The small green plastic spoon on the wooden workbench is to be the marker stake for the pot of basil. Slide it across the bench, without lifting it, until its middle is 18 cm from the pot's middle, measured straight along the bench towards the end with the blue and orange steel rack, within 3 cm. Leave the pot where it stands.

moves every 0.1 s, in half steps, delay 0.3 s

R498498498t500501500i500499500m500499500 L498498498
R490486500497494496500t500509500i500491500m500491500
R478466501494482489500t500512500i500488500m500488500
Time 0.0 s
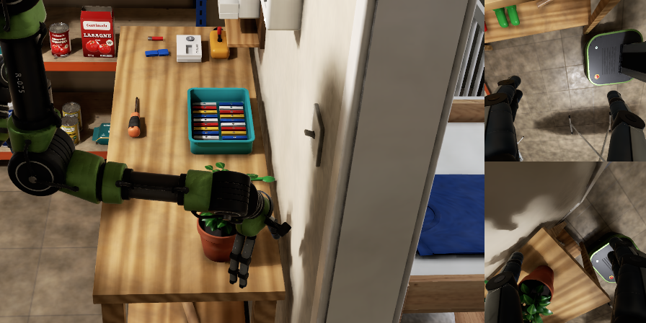C538 R527793546512599502446509416126t500425646i512574647m488574647e425728537 L382798616506600504484505401126t500575645i512426647m488426647e335720561

R462440506489472483500t500511500i500489500m500489500
R447414512487468480500t500510499i500490499m500490499
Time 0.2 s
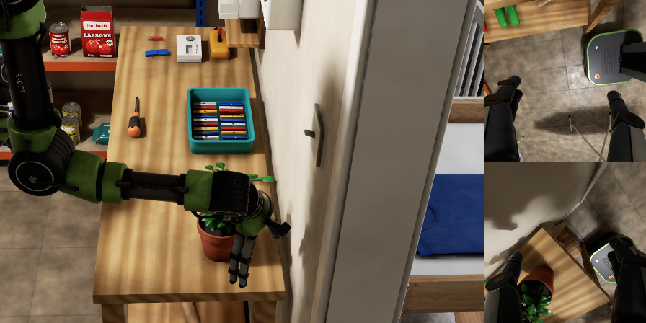C538 R527792547512599502447508416126t500427646i512571647m488571647e425728537 L382797616506600504484505401126t500575645i512426647m488426647e335720561

R437396524487466480500t500511500i500489500m500489500
R433388537487466480500t500511500i500489500m500489500
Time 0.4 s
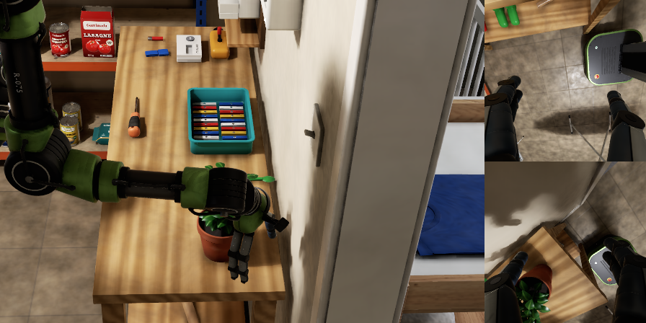C538 R524788547517599501453508412109t500436646i512562647m488562647e421728537 L382797616506600504484505401126t500575645i512426647m488426647e335720561

R436388554487466480500t500512500i500488500m500488500
R440394570487466482500t500511500i500489500m500489500
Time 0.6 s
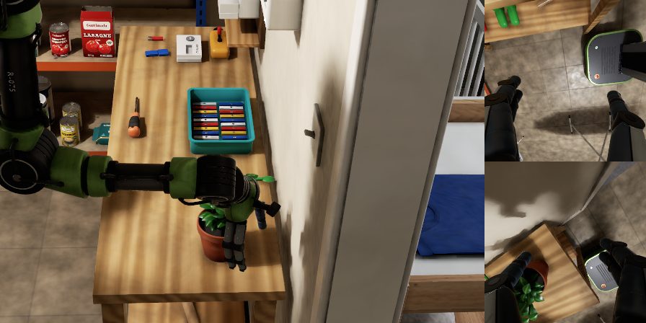C538 R520780549523597498462507408098t500442646i512557647m488557647e414727537 L382797616506600504484505401126t500575645i512426647m488426647e335720561

R447404587487466482500t500511500i500489500m500489500
R455416602487464482500t500511500i500488500m500488500
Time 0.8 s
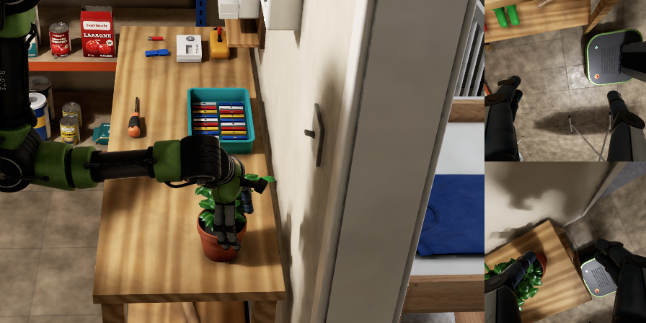C538 R514771552529596497472505404084t500448646i512550647m488550647e408727537 L381797616506600504484505401126t500575645i512426647m488426647e335720561

R463430617489464479500t500512500i500488500m500488500
R473446628489466479500t500512500i500488500m500488500
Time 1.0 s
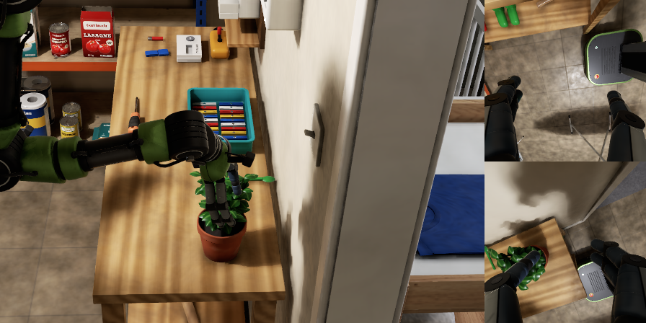C538 R510762559534594496482503402071t500455646i512544647m488544647e404726534 L381797616506600504484505401126t500575645i512426647m488426647e336720561

R480462635489466479500t500501500i500499500m500499500
R487478638489466479500t500510498i500492499m500492499
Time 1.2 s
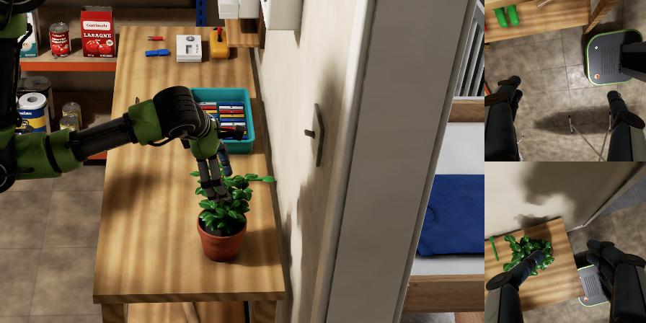C538 R507756569540592496492499400058t500462646i512537647m488537647e403725531 L382797616506600504484505401126t500575645i512426647m488426647e336720561

R495494640489464479500t500505500i500495500m500495500 L500500498
R500508642489464481500t500511497i500492498m500492498
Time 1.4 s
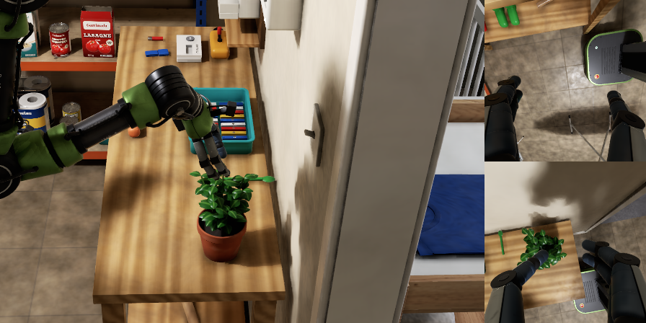C538 R505752580545589497501496400047t500467646i512532647m488532647e406726527 L381797616506600504484505401126t500575645i512426647m488426647e336720561

R505520641489464481500t500520494i500483496m500483496
R509530638489466481500t500505499i500496499m500496499
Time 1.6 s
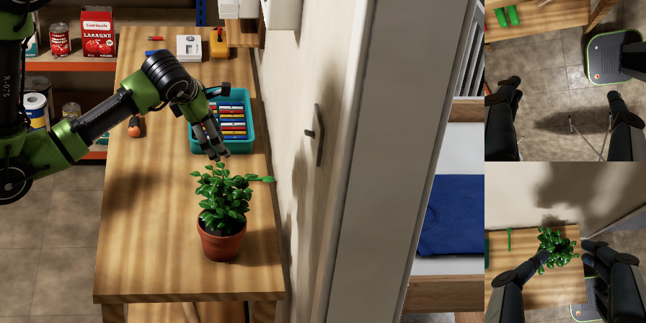C538 R505751591551586498511491401041t500471645i512529647m488529647e411727527 L382797616506600504484505401126t500575645i512426647m488426647e336720561

R514542633489466479500t500495502i500503501m500503501
R518552629489466479500
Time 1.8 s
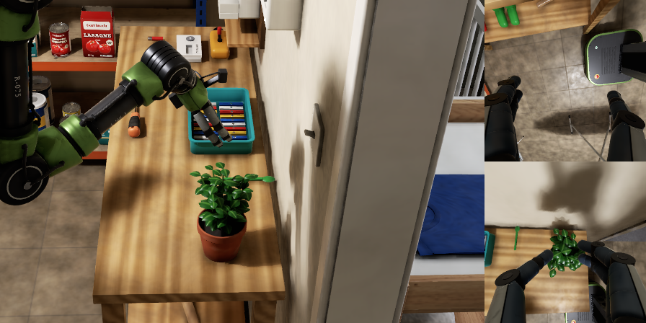C538 R505753603556583500520487403029t500478643i512524645m488524645e417727530 L382798616506600504484505401126t500575645i512426647m488426647e336720561

R521564624491472483500
R524572620495482491500
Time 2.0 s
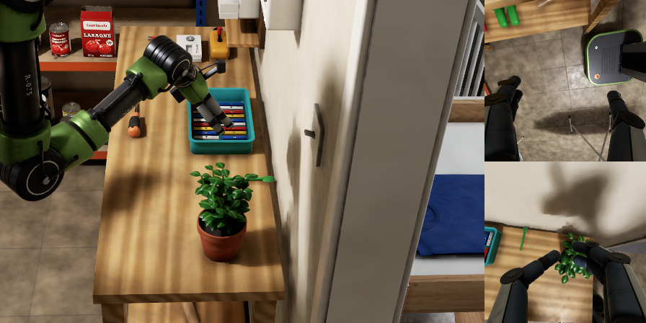C538 R507756615560580503528482406023t500480643i512521645m488521645e422728534 L382798616506600504484505401126t500575645i512426647m488426647e336720561

R526580613
R529588607
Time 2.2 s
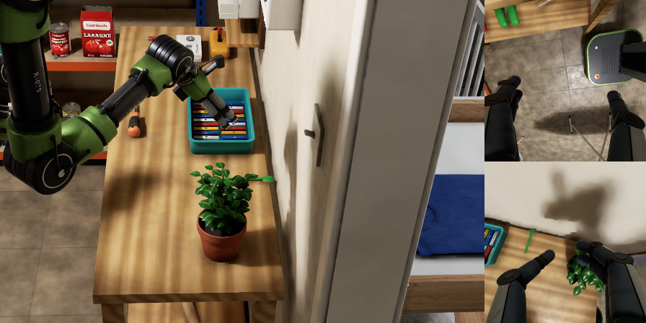C538 R508761626564577506536477409035t500474645i512526646m488526646e427728539 L382798616506600504484505401126t500575645i512426647m488426647e336720561

R529596599
R530604590
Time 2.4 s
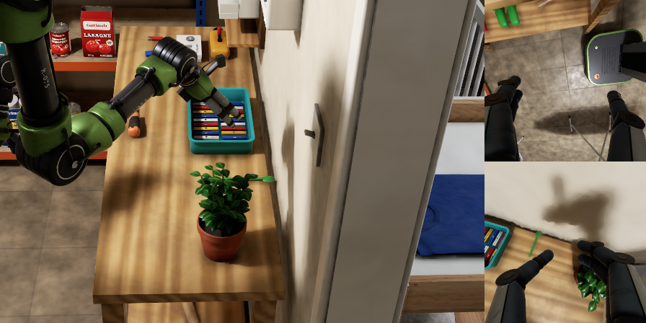C538 R511769638565575507538475411036t500473645i512526646m488526646e431727546 L382798616506600504484505401126t500575645i512426647m488426647e335720561

R528606579
R528604564
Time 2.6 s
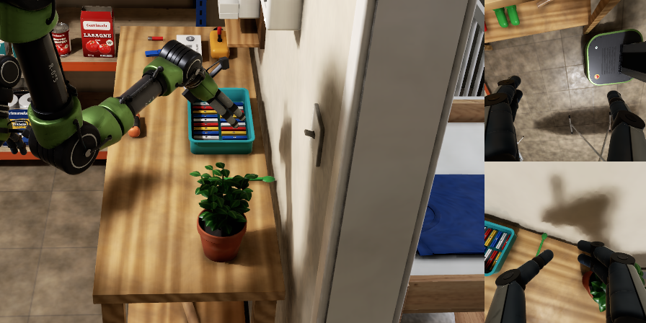C538 R513775645565575507538475411036t500473645i512526646m488526646e435726553 L382798616506600504484505401126t500575645i512426647m488426647e335720560

R524590549
R519574533
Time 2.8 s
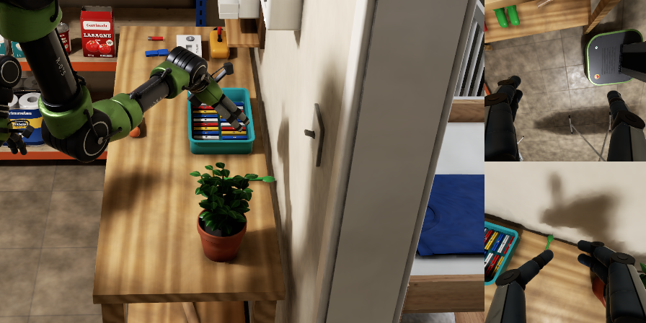C538 R515784652565575507538475411036t500473645i512526646m488526646e440724560 L382798616506600504484505401126t500575645i512426647m488426647e335720560

R513550520
hold
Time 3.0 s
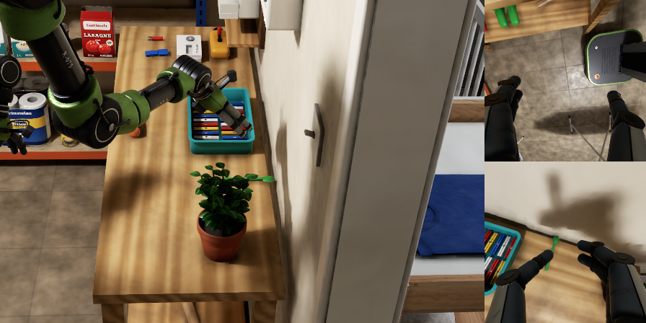C538 R518792657565575507538475411036t500473645i512526646m488526646e444721567 L382798616506600504484505401126t500575645i512426647m488426647e335720560

hold
hold
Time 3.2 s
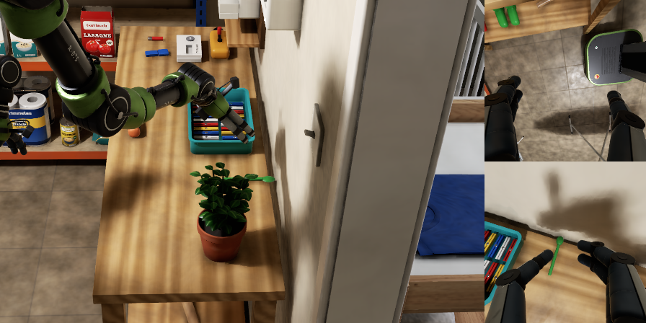C538 R519797660565575507538475411036t500473645i512526646m488526646e447719572 L382798616506600504484505401126t500575645i512426647m488426647e335720560

hold
hold
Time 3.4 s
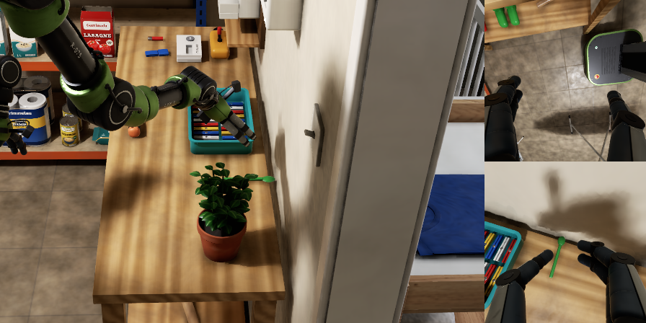C538 R519799660565576507538475411036t500473645i512526646m488526646e447718573 L382798616506600504484505401126t500575645i512426647m488426647e335720560

hold
R497496496
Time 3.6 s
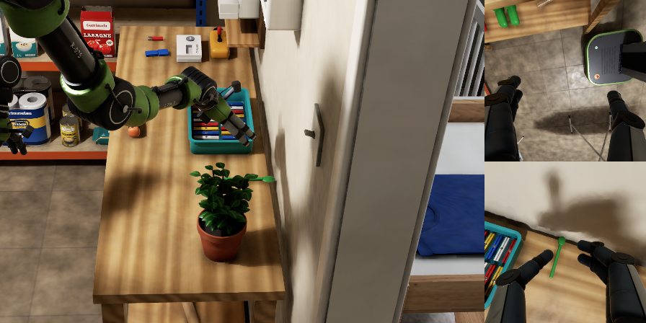C538 R519799660565576507538475411036t500473645i512526646m488526646e447718573 L382798616506600504484505401126t500575645i512426647m488426647e335720560

hold
R497496494
hold
R497496496
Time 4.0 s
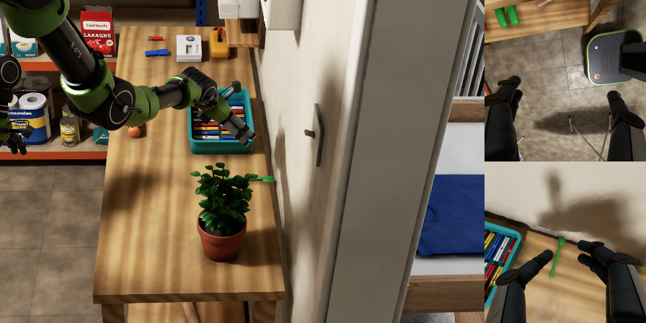C538 R519799660565576507538475411036t500473645i512526646m488526646e447718572 L382798616506600504484505401126t500575645i512426647m488426647e335720560

hold
hold
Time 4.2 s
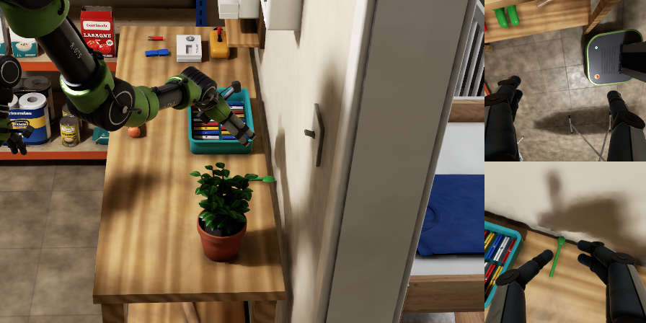C538 R519798660565576507538476411036t500473645i512526646m488526646e447718572 L382798616506600504484505401126t500575645i512426647m488426647e335720560

R498498498 L498500498
R498506498e503508504 L498508498e500508502
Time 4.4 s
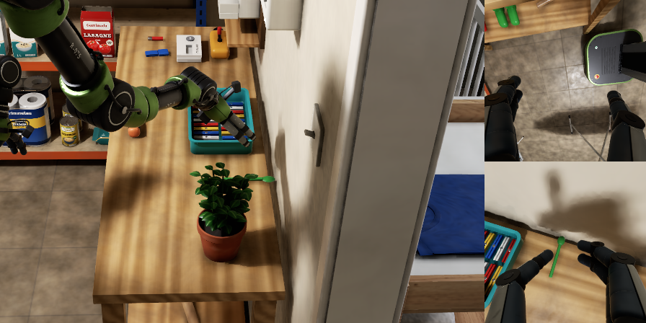C538 R519798660565576507538476411036t500473645i512526646m488526646e447718572 L382798616506600504484505401126t500575645i512426647m488426647e335720560

R498522498e503522504 L498522498e500524502
R498540498e503540504 L497542496e500540502
R498556498e505548505 L498558498e503550504
R500564498e505550509 L498566498e503552506
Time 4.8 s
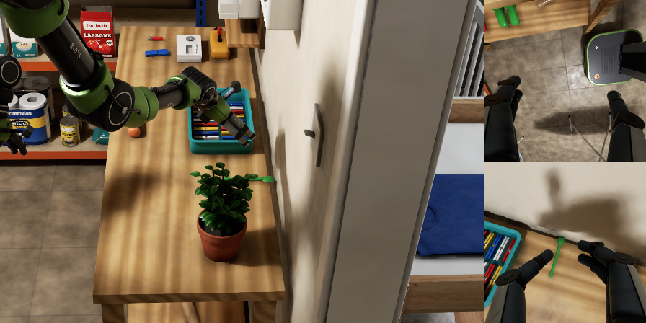C538 R519800660565576507538476411036t500473645i512526646m488526646e447719572 L382799616506600504484505401126t500575645i512426647m488426647e335721560

R500562498e505552507 L500562498e503552506
R499558496e503552506 L500558498e503554504
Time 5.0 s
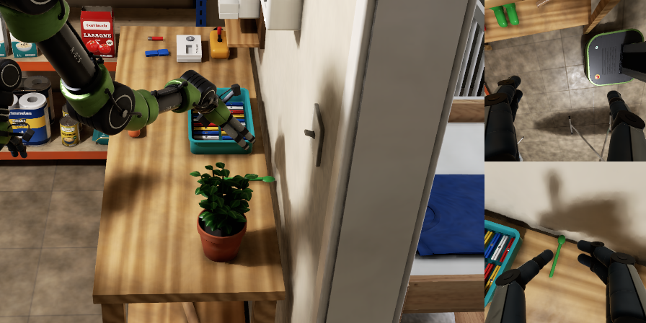C538 R519803660565576507538476411036t500473645i512526646m488526646e447723572 L382802616506600504484505401126t500575645i512426647m488426647e335725560

R497554496e502554502 L500554498e500554502
R497550496e500554502 L498552498e500554502
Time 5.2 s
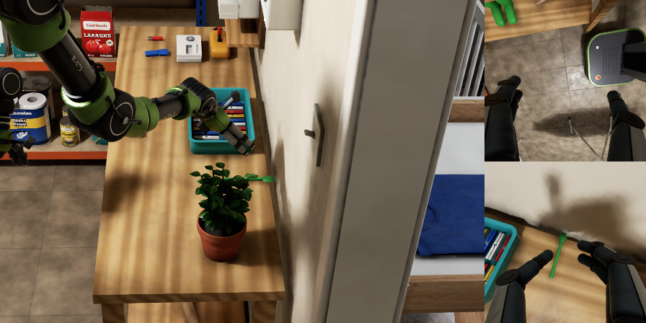C538 R519809660565576507538475411036t500473645i512526646m488526646e448728573 L382808616506600504484505401126t500575645i512426647m488426647e336730561

R498550498e500554502 L498552498e500554502
R498546498e500556500 L498550498e500556500
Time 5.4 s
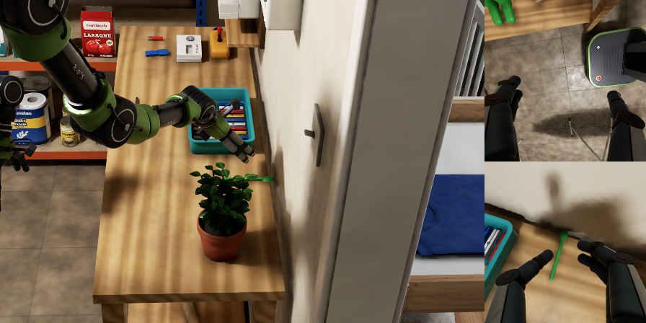C538 R519814660565576507538475411036t500473645i512526646m488526646e448732573 L382813616506600504484505401126t500575645i512426647m488426647e336734561

R498538498e497556496 L498540498e498556498
R498522498e497540496
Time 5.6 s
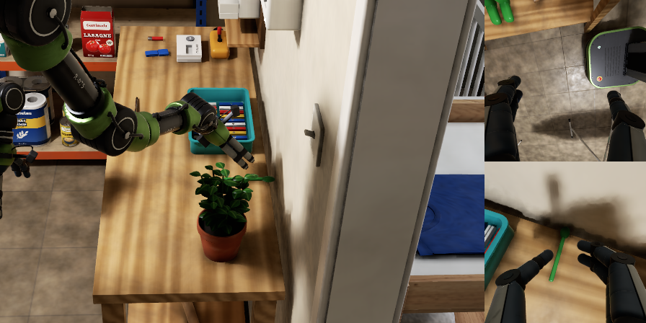C538 R519818660565576507538475411036t500473645i512526646m488526646e448737573 L382817616506600504484505401126t500575645i512426647m488426647e336739561

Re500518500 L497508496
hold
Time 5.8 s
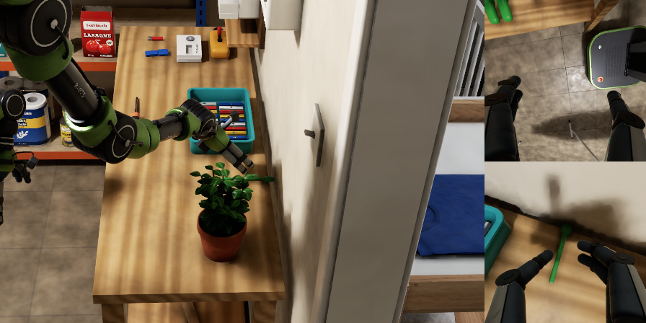C538 R519822660565576507538476411036t500473645i512526646m488526646e447742573 L382822616506600504484505401126t500575645i512426647m488426647e336744561

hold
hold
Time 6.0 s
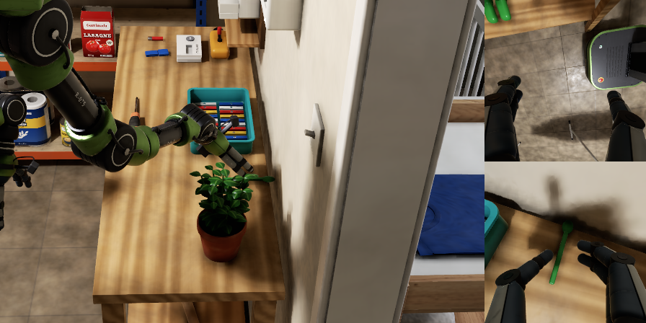C538 R519824660565576507538476411036t500473645i512526646m488526646e447745572 L382823616506600504484505401126t500575645i512426647m488426647e335746560

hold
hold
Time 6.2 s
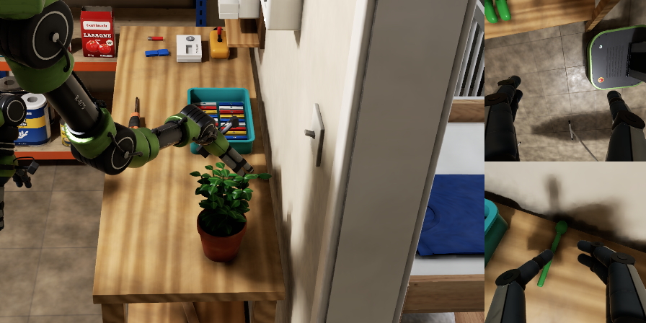C538 R519824660565576507538476411036t500473645i512526646m488526646e447744572 L381824616506600504484505401126t500575645i512426647m488426647e335746560

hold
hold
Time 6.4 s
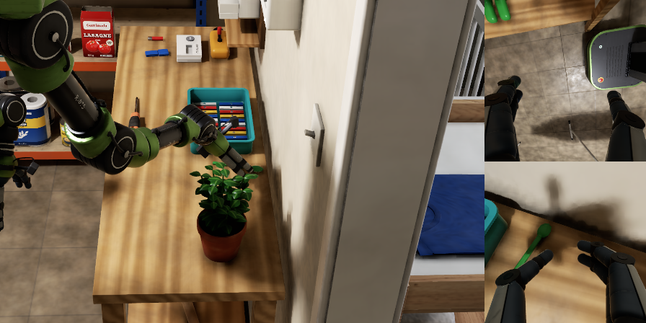C538 R519824660565576507538476411036t500473645i512526646m488526646e447744572 L381824616506600504484505401126t500575645i512426647m488426647e335746560

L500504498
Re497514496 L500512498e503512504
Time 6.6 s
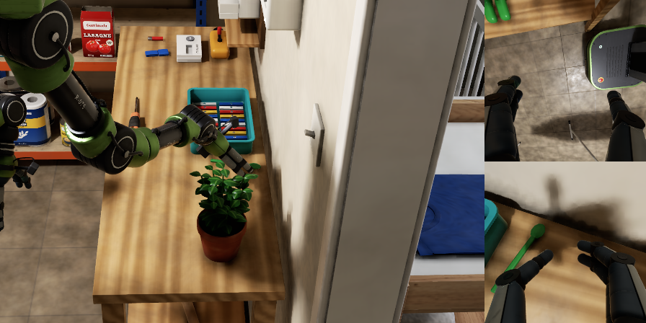C538 R519824660565576507538476411036t500473645i512526646m488526646e447744572 L382824616506600504484505401126t500575645i512426647m488426647e335746560

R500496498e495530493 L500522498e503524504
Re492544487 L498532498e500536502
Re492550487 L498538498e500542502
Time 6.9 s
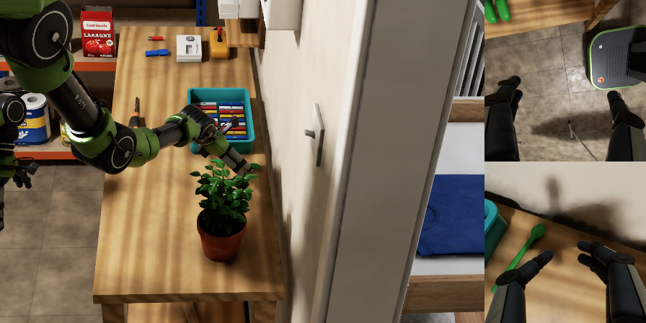C538 R519824660565576507538476411036t500473645i512526646m488526646e447745572 L382824616506600504484505401126t500575645i512426647m488426647e335746560

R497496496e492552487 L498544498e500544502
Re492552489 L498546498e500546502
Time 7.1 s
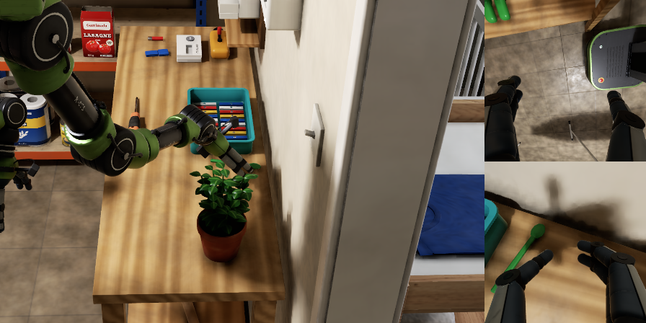C538 R519824660565576507538476411036t500473645i512526646m488526646e446748571 L382826616506600504484505401126t500575645i512426647m488426647e335749560

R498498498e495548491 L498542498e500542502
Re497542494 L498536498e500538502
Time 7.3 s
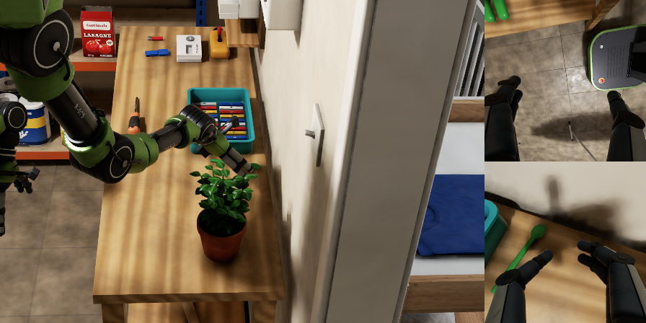C538 R519824660565576507539476411036t500473645i512526646m488526646e445753570 L382830616506600504484505401126t500575645i512426647m488426647e335753560

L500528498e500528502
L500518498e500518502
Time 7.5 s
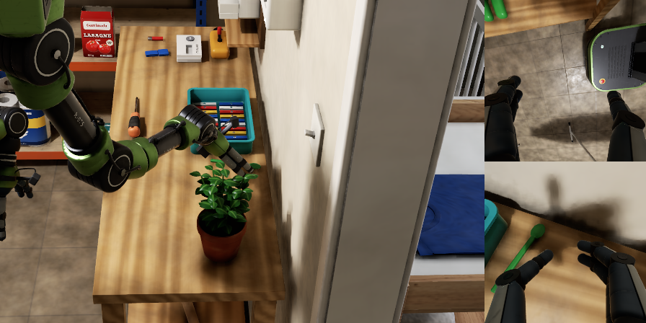C538 R519824660565576507539476411036t500473645i512526646m488526646e445757569 L382833616506600504484505401126t500575645i512426647m488426647e335757560

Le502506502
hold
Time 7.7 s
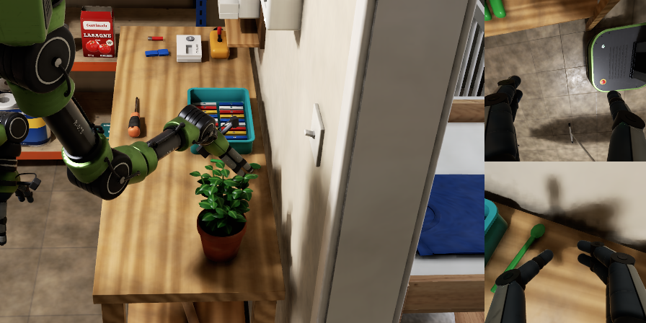C538 R519824660565576507539476411036t500473645i512526646m488526646e444760568 L382837616506600504484505401126t500575645i512426647m488426647e335760560

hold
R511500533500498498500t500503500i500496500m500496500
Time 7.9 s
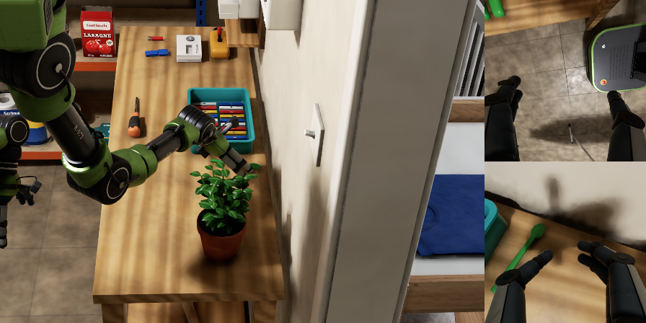C538 R519824660565576507538476411036t500473645i512526646m488526646e444761568 L382838616506600504484505401126t500575645i512426647m488426647e335761560

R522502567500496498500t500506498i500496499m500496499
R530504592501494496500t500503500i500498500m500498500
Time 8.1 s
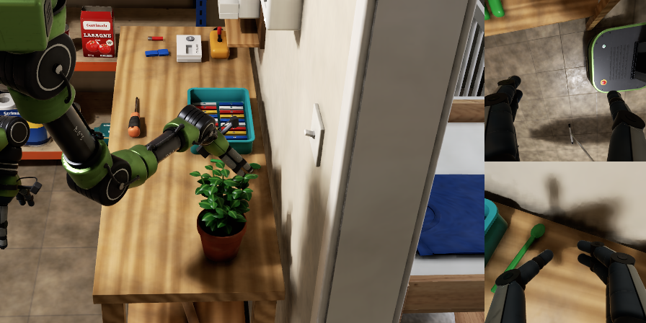C538 R519824660565576507538476411036t500473645i512526646m488526646e444761568 L382838616506600504484505401126t500575645i512426647m488426647e335761560

R530504589501494496500t500506498i500496499m500496499
R519502560t500513496i500489498m500489498
